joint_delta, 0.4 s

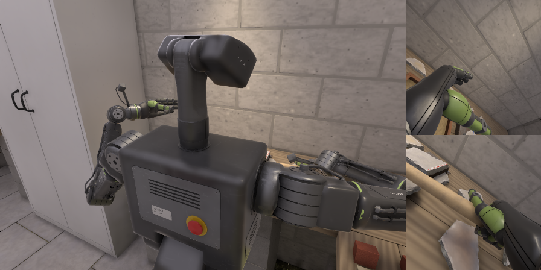R joints 70 68 -84 124 37 -53 68, 482 -226 54, 18 13 -98, 98 10 19, 0, tips 65 98 75, 21 34 65, 6 35 56, -11 33 53, -28 42 70. L joints 6 40 43 127 92 -68 73, 403 315 323, 35 -94 0, -93 -35 6, 96, tips 15 12 123, 21 -106 124, 4 -106 125, -13 -107 122, -28 -104 102. Torso joints 344. Base. Camera -377 -230 603, 81 42 -41, 45 -89 -2

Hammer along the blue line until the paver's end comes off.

R526571605606551557636500t500498504i500500497m500502500r500501496l500501497 L500499500500500500499500 B500500500
